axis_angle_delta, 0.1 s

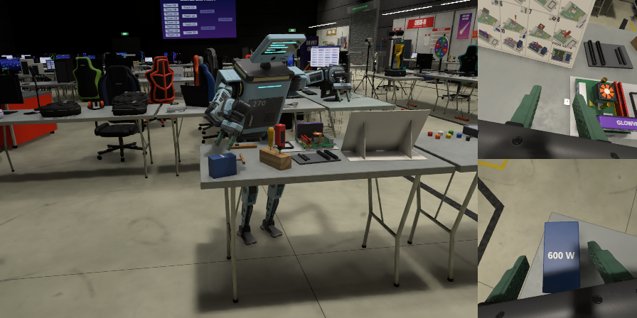R 626 -543 151, 8 -52 -85, -98 -19 2, 84. L 421 392 269, 67 -32 -67, -43 -90 0, 46. Base. Camera 2157 -1201 611, -86 42 -30, 44 90 -2

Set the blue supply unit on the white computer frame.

right position: 0.0 -0.2 -0.8; rotation: 0.30 -0.02 -0.95 8.6
left position: 0.0 0.0 0.0
base: 0.0 0.0 0.0
